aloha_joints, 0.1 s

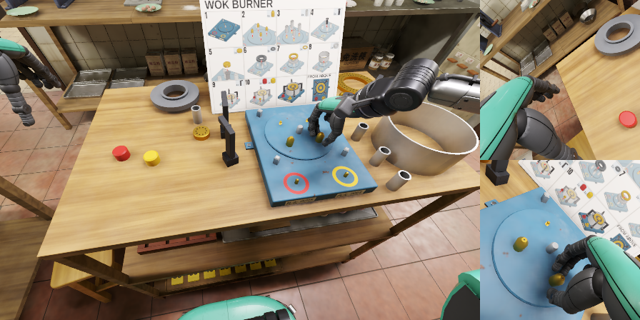R joints 121 83 -121 122 69 -49 32, 482 -290 55, -2 -1 -100, 97 25 -2, 25, tips 15 27 125, 24 66 125, 6 67 125, -10 40 66, -21 40 59. L joints 101 72 -79 111 71 -73 41, 542 298 179, 0 0 -100, -100 -1 0, 96, tips 15 12 123, 21 -106 124, 4 -106 125, -13 -107 122, -28 -104 102. Torso joints 219. Base. Head -10 42. Camera 147 -14 422, 61 -13 -78, -17 -99 3
[1.754, 1.264, -1.374, 1.935, 1.247, -1.277, 0.716, 1.00, 0.015, 0.012, 0.123, 0.021, -0.106, 0.124, 0.004, -0.106, 0.125, -0.013, -0.107, 0.122, -0.028, -0.104, 0.102, 2.117, 1.445, -2.113, 2.127, 1.207, -0.862, 0.564, 0.26, 0.015, 0.027, 0.125, 0.024, 0.066, 0.125, 0.006, 0.067, 0.125, -0.010, 0.040, 0.066, -0.021, 0.040, 0.059, 0.219, 0.000, 0.000, 0.000, -0.171, 0.741]

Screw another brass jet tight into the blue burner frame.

[1.754, 1.264, -1.374, 1.935, 1.247, -1.277, 0.716, 1.00, 0.015, 0.012, 0.123, 0.021, -0.106, 0.124, 0.004, -0.106, 0.125, -0.013, -0.107, 0.122, -0.028, -0.104, 0.102, 2.086, 1.438, -2.080, 1.991, 1.638, -0.784, -0.123, 0.26, 0.015, 0.026, 0.124, 0.024, 0.066, 0.125, 0.006, 0.067, 0.125, -0.010, 0.040, 0.065, -0.021, 0.039, 0.060, 0.219, 0.000, 0.000, 0.000, -0.171, 0.741]
